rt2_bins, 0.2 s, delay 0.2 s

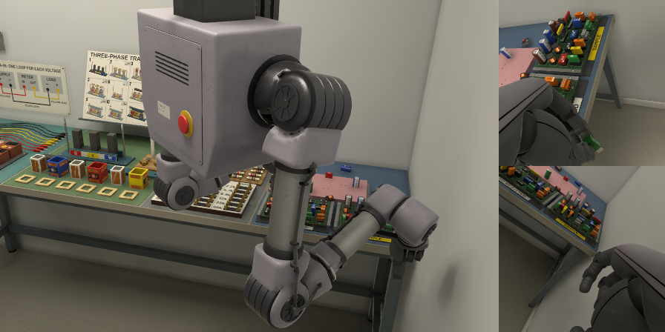R 369 -215 158, 1 0 -100, 81 58 1, 23, tips 15 20 108, 23 73 109, 5 43 74, -11 40 66, -27 38 59. L 378 237 120, -28 -11 -95, -95 13 27, 0, tips 15 -41 124, 21 -56 125, 5 -56 124, -12 -43 55, -28 -40 51. Base. Camera -466 -755 844, 54 73 -42, 81 -58 3

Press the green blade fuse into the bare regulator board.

0 128 128 128 128 128 128 192 128 128 128 128 128 128 128 128 128 128 128 128 128 128 128 131 132 123 130 140 156 255 128 128 128 128 128 128 128 128 128 128 128 128 128 128 128 128 128 128
